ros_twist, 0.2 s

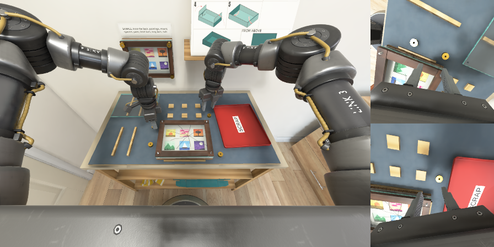R 611 -125 109, 1 0 -100, 38 -93 0, 46. L 503 153 109, 0 0 -100, 98 19 0, 46. Base. Head 0 53. Camera 124 0 596, 61 0 -79, 0 -100 0

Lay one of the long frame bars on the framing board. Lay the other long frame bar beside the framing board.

right_twist: {linear: {x: -0.068, y: 0.084, z: 0.011}, angular: {x: -0.01, y: 0.03, z: -2.04}}
right_gripper: {position: 0.046}
left_twist: {linear: {x: -0.149, y: -0.101, z: 0.009}, angular: {x: 0.00, y: -0.01, z: -0.20}}
left_gripper: {position: 0.046}
cmd_vel: {linear: {x: 0.000, y: 0.000}, angular: {z: 0.00}}
head: {pan: 0.00, tilt: 0.00}
